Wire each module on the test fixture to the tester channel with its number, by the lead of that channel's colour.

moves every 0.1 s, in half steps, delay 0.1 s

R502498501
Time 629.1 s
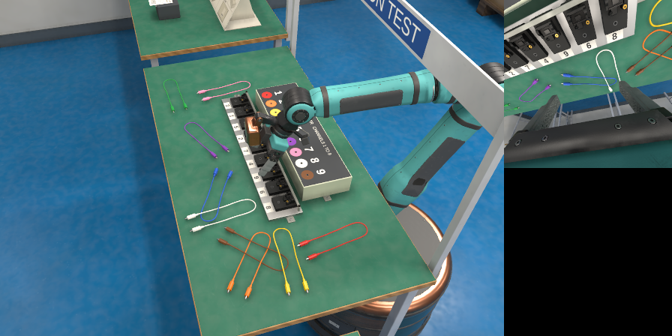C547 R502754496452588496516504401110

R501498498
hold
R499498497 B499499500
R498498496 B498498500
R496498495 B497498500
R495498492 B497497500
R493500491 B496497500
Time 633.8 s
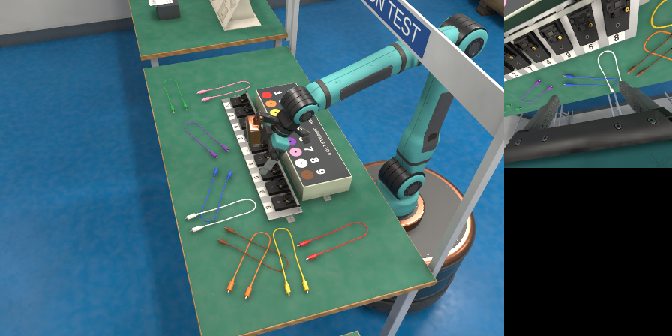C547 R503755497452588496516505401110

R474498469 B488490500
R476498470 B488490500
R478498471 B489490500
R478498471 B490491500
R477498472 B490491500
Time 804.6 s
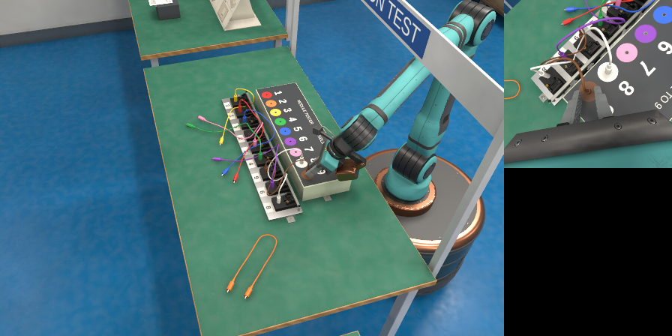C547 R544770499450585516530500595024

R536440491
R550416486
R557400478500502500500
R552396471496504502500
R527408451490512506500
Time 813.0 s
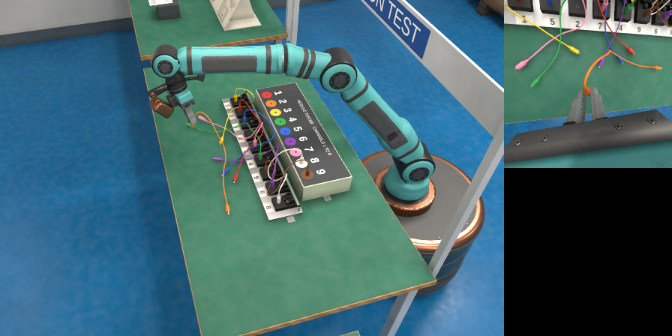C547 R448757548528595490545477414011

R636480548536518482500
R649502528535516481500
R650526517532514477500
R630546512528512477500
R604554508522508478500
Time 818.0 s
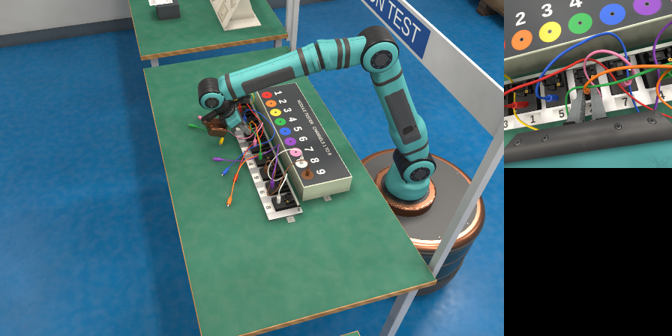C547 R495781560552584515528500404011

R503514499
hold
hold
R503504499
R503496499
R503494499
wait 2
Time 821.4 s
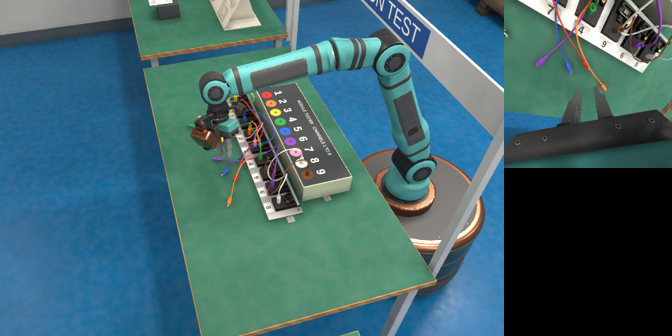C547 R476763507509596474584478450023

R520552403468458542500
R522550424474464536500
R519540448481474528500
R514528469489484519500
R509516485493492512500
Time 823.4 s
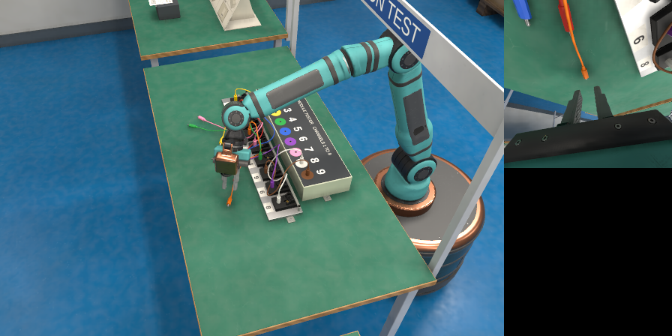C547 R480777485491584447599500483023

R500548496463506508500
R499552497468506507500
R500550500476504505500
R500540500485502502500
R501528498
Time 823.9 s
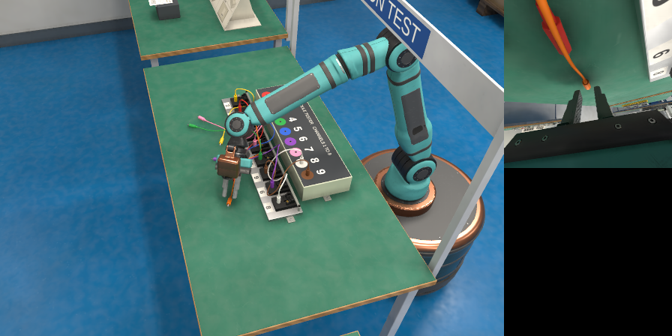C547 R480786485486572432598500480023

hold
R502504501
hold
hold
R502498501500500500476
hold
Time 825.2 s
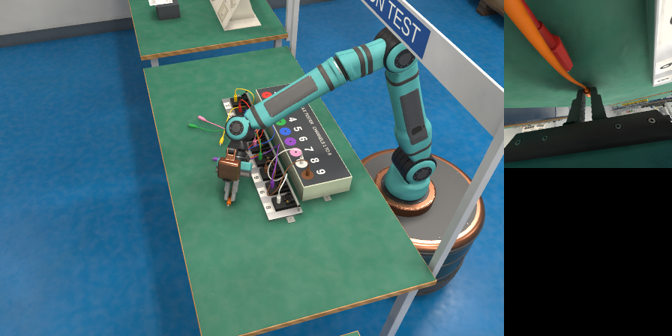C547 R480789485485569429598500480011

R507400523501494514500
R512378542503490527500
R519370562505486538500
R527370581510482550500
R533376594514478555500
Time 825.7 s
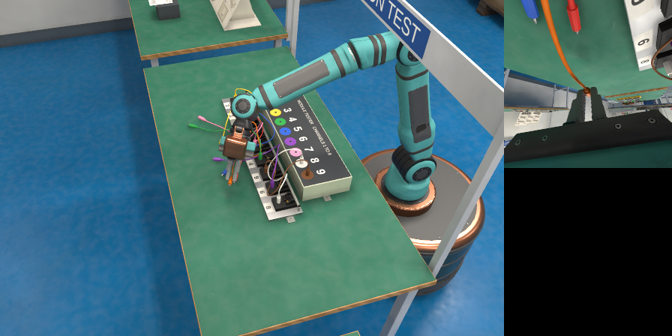C547 R482769492479568430598516485011

R536388605519476558500
R539400611525474559500
R544416619532472556500
R546432623538472553500
R547454628545472545500
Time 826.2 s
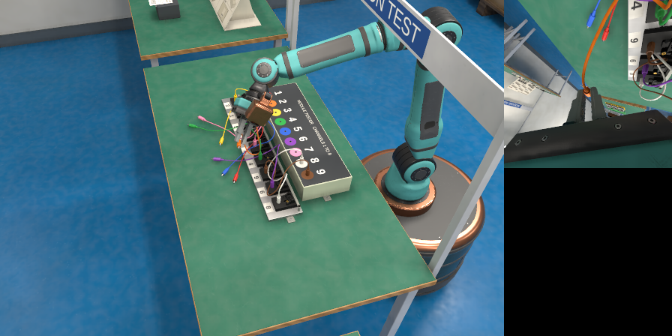C547 R489748513464567435584553508011

R551474630551472540500
R553490631557472534500
R552500633560472528500
R553512634562474525500
R552520633563474519500
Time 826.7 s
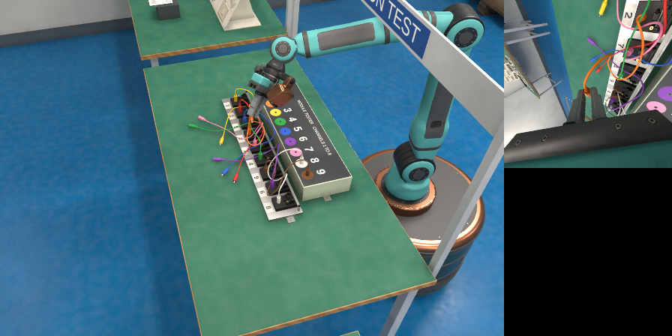C547 R499744539456576452563564544011

R554526632564476517500
R555532630566476514500
R555540630567476512500
R556544629568478510500
R558550625568478508500
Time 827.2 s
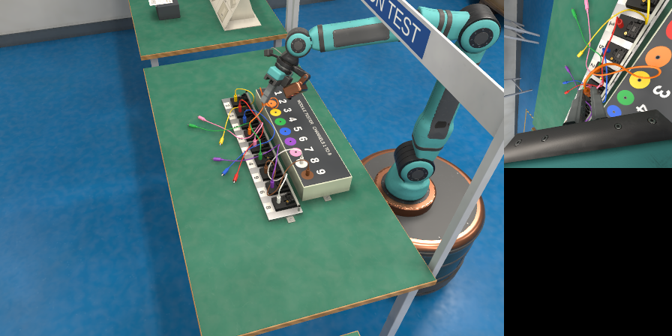C547 R509750565453586480545543578011

R560554619566480506500
R558554602561482503500
R553548583550486502500
R541536557537490501500
R528524535523494500500
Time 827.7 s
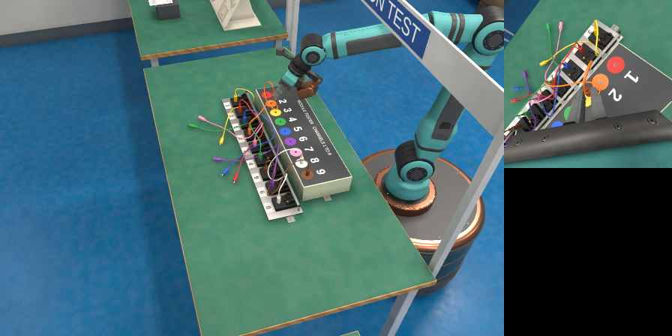C547 R520760587450586509532509594011

R517514519514496499500
R510510511
R506504506504500500500
hold
hold
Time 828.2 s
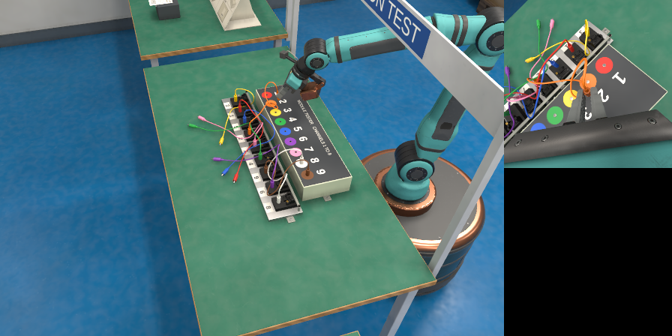C547 R523763590450585516530500595011

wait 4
R503498499
hold
hold
R481500505
R462502510
R455508513
R461512512
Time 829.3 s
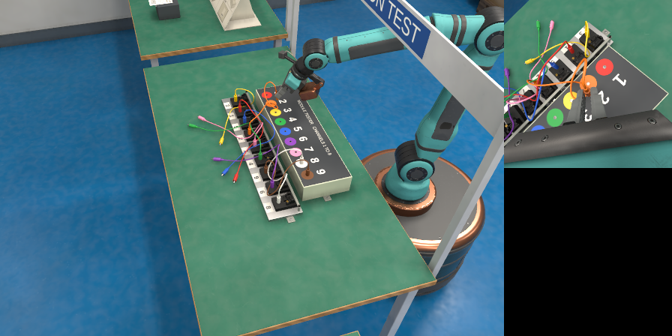C547 R521764591450585516531500595011

R479514508
R490516506
R499514502
R500512500
hold
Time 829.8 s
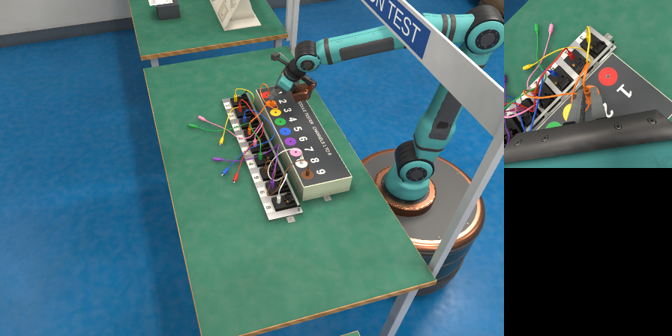C547 R516767592450585516531500595011

hold
hold
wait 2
R503500499
R503504499
R503508499
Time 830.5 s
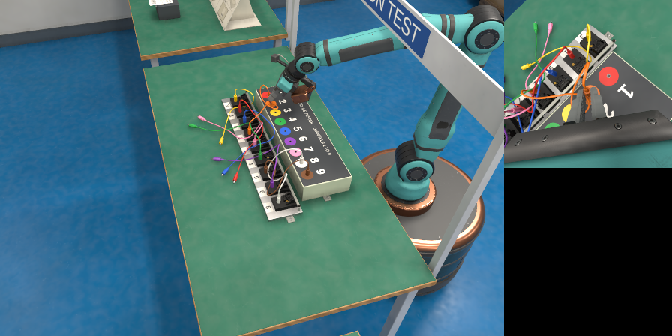C547 R515768592450585516531500595011

R508510498
R512510495
R514510496
R512514495
R509520496
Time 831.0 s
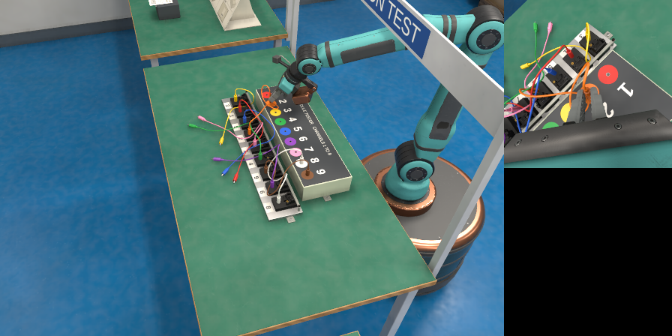C547 R516769592448584516531500595011

R506524497
R505524499
hold
hold
hold
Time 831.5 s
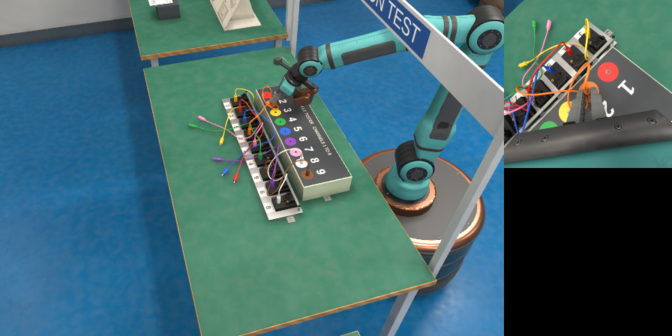C547 R517771592448584517530500595011

R503504499
R503496499
R503494499
hold
hold
hold
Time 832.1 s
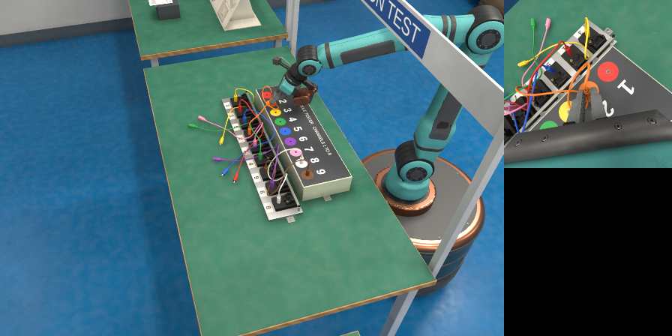C547 R517771592450585516531500595011

R503494499500500500512
hold
hold
hold
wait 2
R509486496
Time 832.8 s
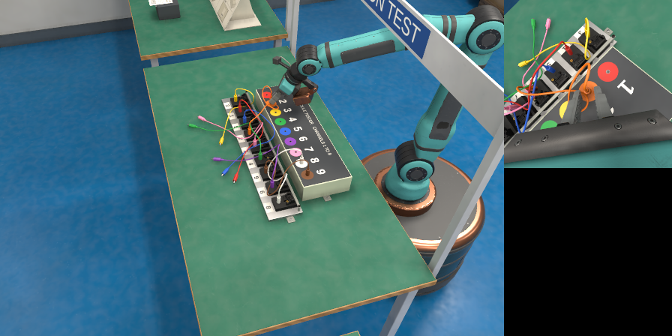C547 R517770592450585516531500595023

R519468495
R538436487
R551410484
R554394483499504502500
R544390489497512505500
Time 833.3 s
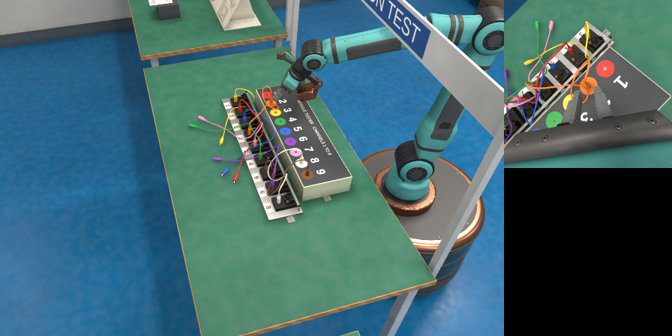C547 R522763590450585516531500595023

R511402502492528509500
R476418514487544513500
R445436526483556520500
R428448532481562524500
R420460536479562527500
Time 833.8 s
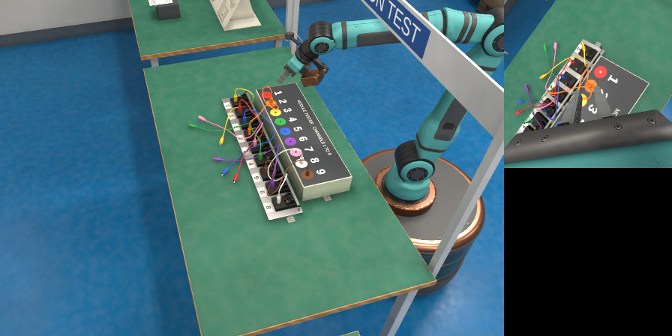C547 R524745590449583521545506589023

R416468536477562531500
R415478538478562533500
R413482537477562535500
R411488536476560537500
R411494536475558539500
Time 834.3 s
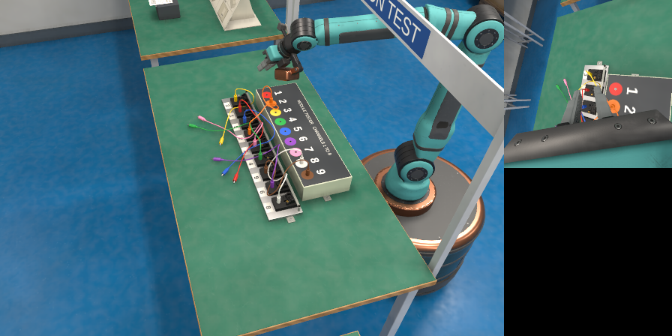C547 R505738598444576533577532556023

R411500533472556539500
R413506530470554538500
R412512527468554539500
R414516523467552541500
R414524519464550541500
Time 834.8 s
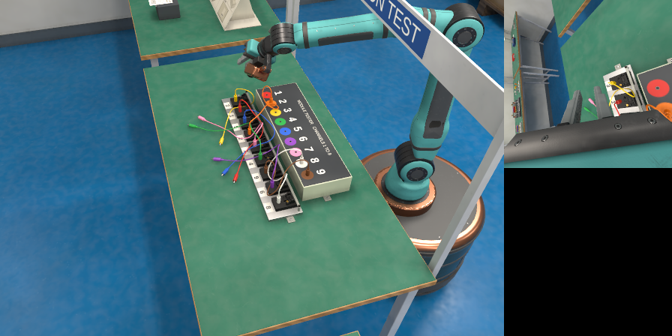C547 R487739605441569542579559515023

R415530515462550540500
R416536508459548538500
R419538503456548535500
R422538494453546533500
R428540485450546529500
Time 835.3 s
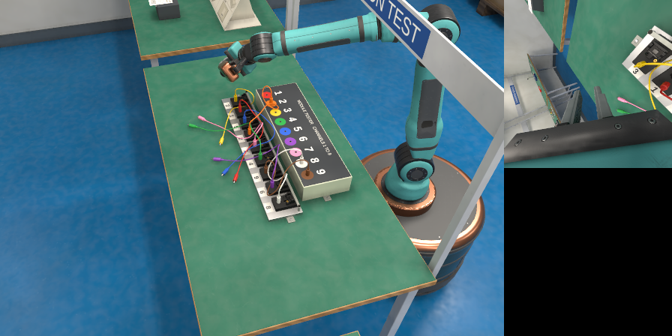C547 R470745608438564545558576471023

R434538475450546526500
R440536464448546521500
R446534454447546515500
R450534447444546511500
R456536441444546509500
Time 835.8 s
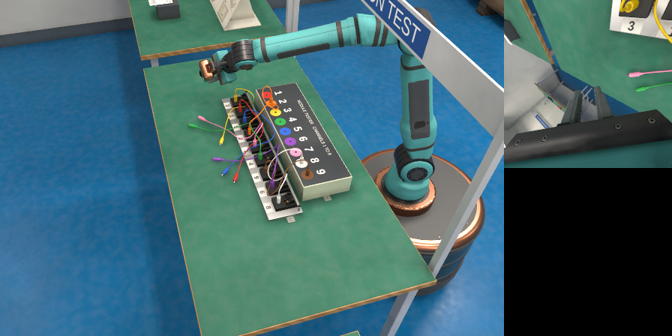C547 R456753603442570541530566431023

R461538437445548507500
R465542433445548507500
R469548431446548505500
R475554429448548506500
R481558430449548504500
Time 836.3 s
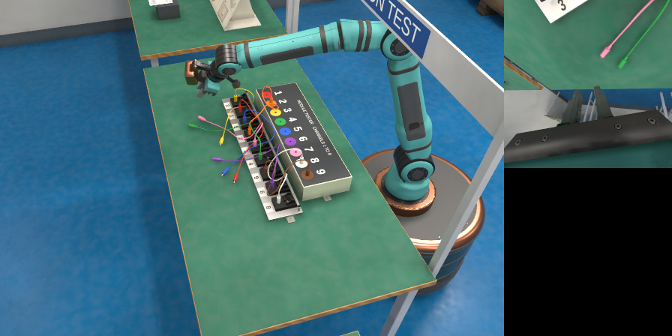C547 R448762591450581530499535406023

R487558436455544506500
R490552446460536504500
R496538460473526503500
R498524476483516501500
R499514486490510501500
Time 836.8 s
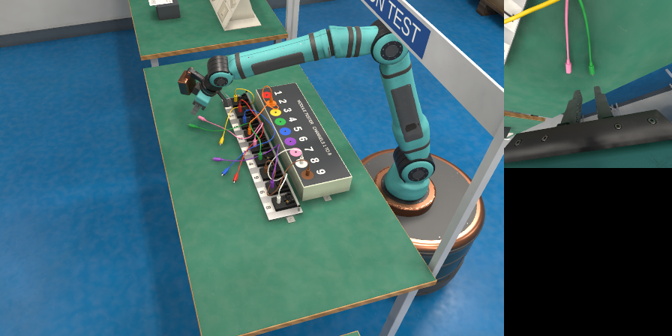C547 R444773579454587519471505404023

R501508491
hold
R502500497497502501500
hold
hold
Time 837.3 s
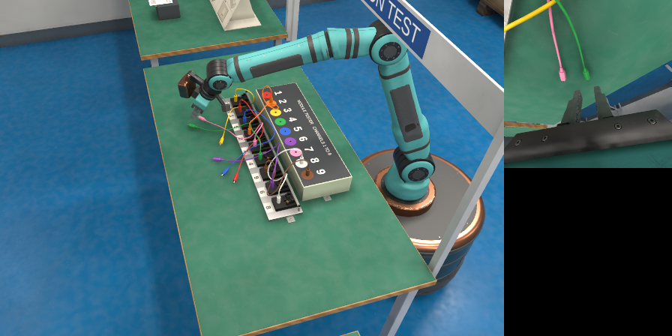C547 R444776577455588517467501406023

hold
R500498500502500504500
R499502502506500510500
R496510502508502521500
R494520503512502530500
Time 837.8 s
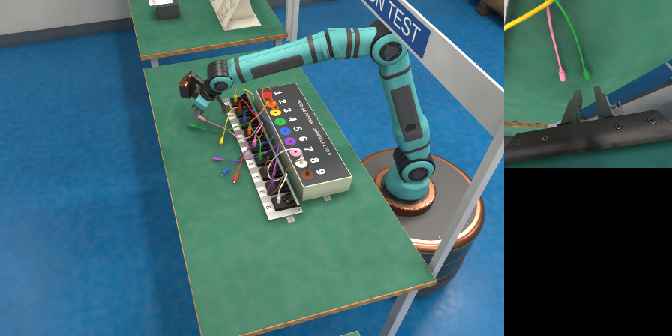C547 R444776577452586518466500406023

R491532504514502539500
R489544503516502544500
R491552499514500539500
R496554495510500529500
R499544495506498517500
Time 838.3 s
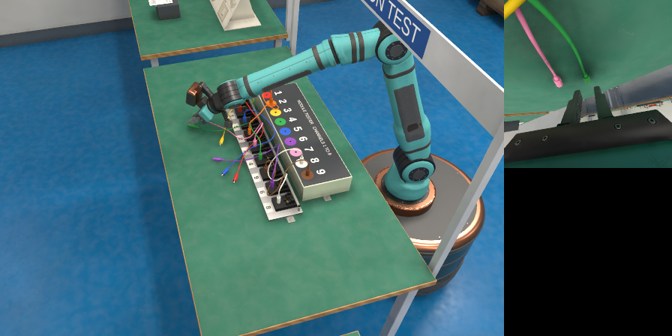C547 R441784578433569527464501407023

R501532498
hold
R502506501501500503500
hold
hold
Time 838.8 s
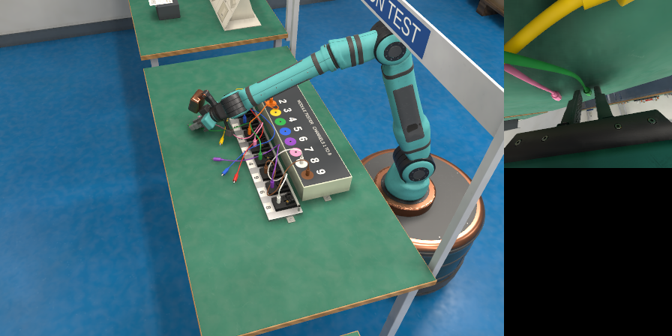C547 R441790578428564527465500406023

hold
R503498499500500500476
hold
hold
hold
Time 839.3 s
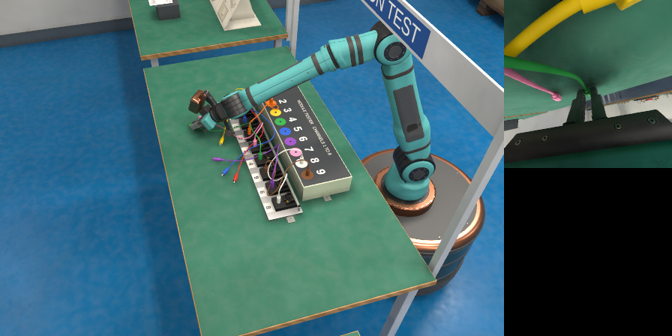C547 R441790578428564527465500406011

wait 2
R503482499
R504462498497502501500
R512426495492506502500
R524396491484510504500
R546372485472518509500
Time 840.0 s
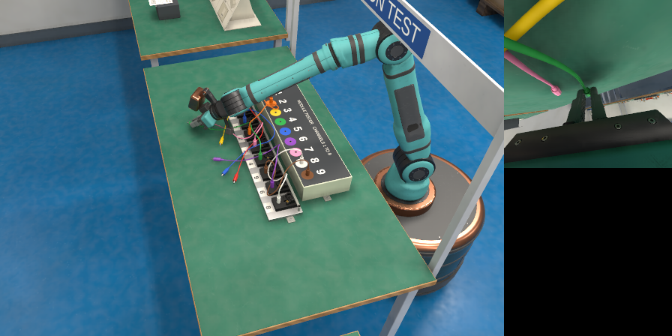C547 R442785577428564527464499407011

R565368480459528511500
R582376479448534513500
R591388480443536513500
R598402484441538514500
R601414486439538513500
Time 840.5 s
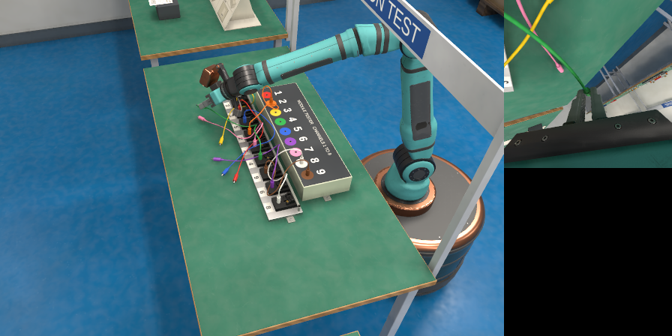C547 R454761574428566522449471419011

R602422488438538510500
R604428489438538507500
R603434491437538504500
R605438492436538502500
R605446492437538500500
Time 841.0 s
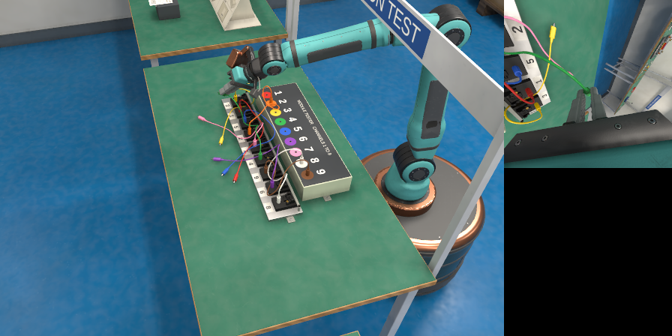C547 R474746572428568513435439455011

R603452491437536497500
R600462492437536493500
R596474494437536488500
R594486495439538485500
R592496494440538480500
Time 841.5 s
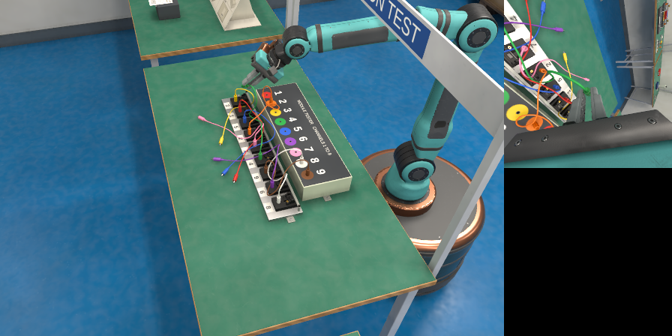C547 R494737570431572500428431503011

R589508495443536475500
R586522495443536471500
R583536498446536470500
R582554500445538467500
R582574500449538465500
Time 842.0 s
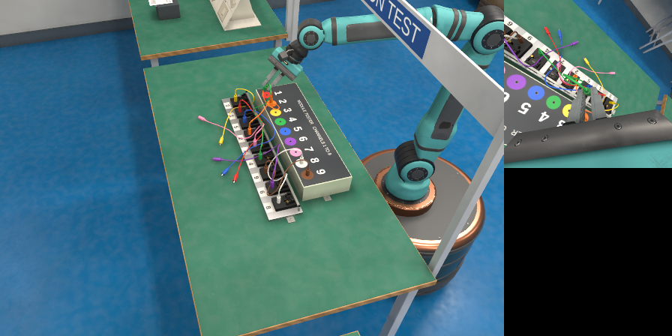C547 R512740570441580485425453547011

R578590502451536464500
R569594501457532467500
R558590504465528472500
R543568502476520479500
R528544503485512486500
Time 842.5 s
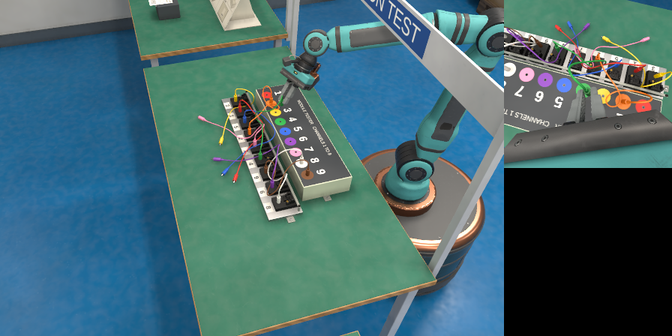C547 R526757570454584471434490574011

R516526500491506492500
R511514502496504495500
hold
R504502500
hold
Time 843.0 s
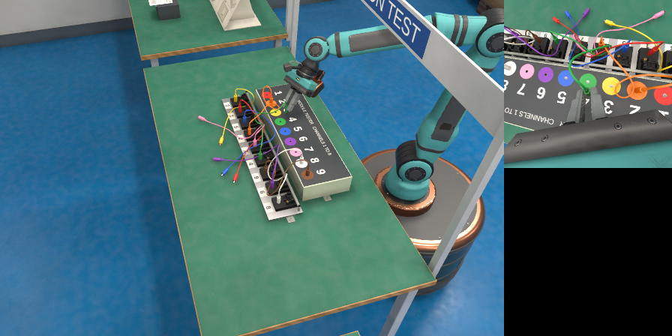C547 R530763570458585467438500578011

hold
hold
R485500486
R470502475
R465508470
R471512474
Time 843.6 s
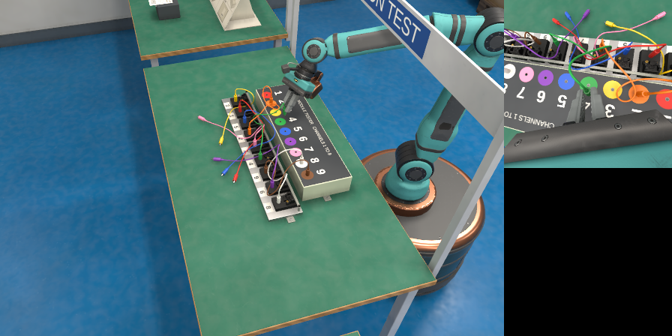C547 R527764568459585468438500579011

R481514484
R492514493
R498514496
R501512498
R503512499
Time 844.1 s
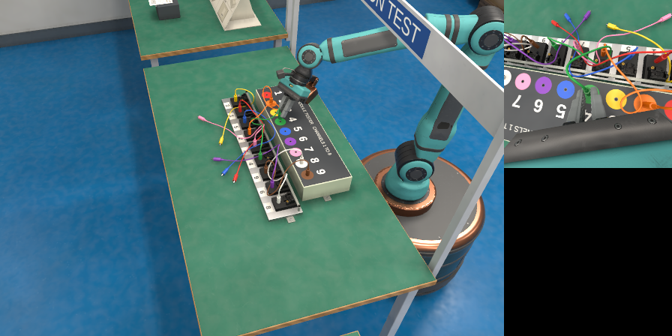C547 R524767565458585468438500579011

R502512501
R505512503
R507510504
R509510505500500500500
R510512506
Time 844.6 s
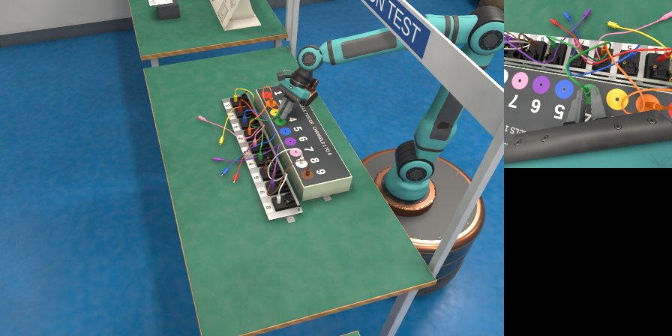C547 R524769565458584467438500578011

R509518505
R505522503
R503522502
hold
hold
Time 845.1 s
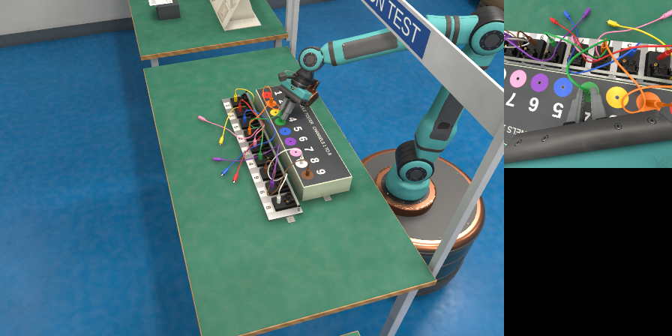C547 R525770566457584466438499578011

hold
hold
R503504499
R503496499
R503494499
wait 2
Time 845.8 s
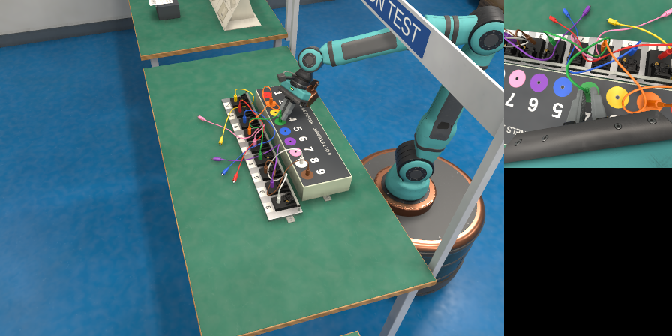C547 R525771566458584467438500578011

hold
R503494502500500500512
hold
hold
hold
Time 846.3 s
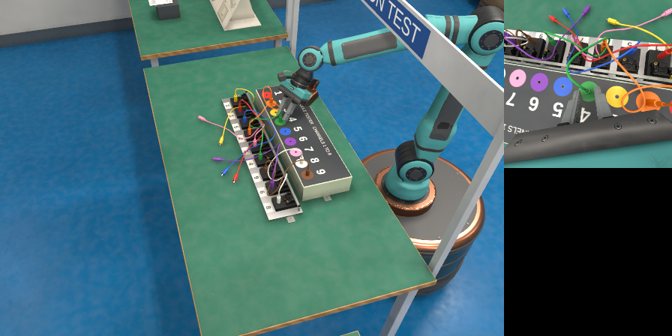C547 R525770566458585467438500579023

R501498498
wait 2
R509484505
R518464513
R536430526
R546402536499498502500
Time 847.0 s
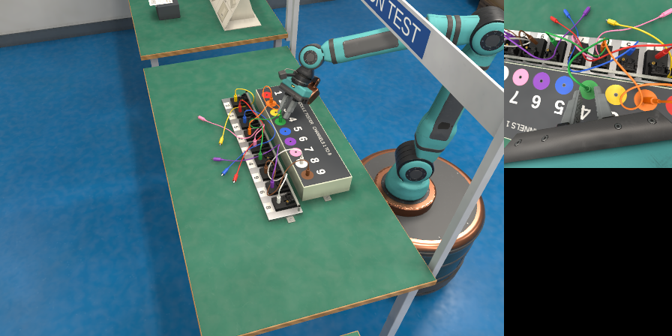C547 R526767567458585467438500578023

R543388537503490506500
R526390531509480512500
R494406515516464521500
R465422500521452531500
R445438491527444537500
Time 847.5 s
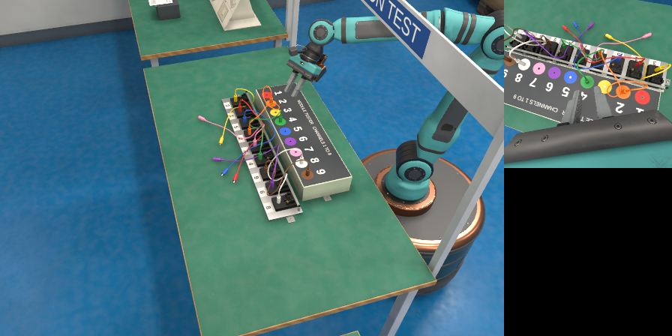C547 R531747573456583466429491570023

R435448485529440541500
R431458483533438543500
R431464480533438543500
R429474479535440544500
R429478479536440542500
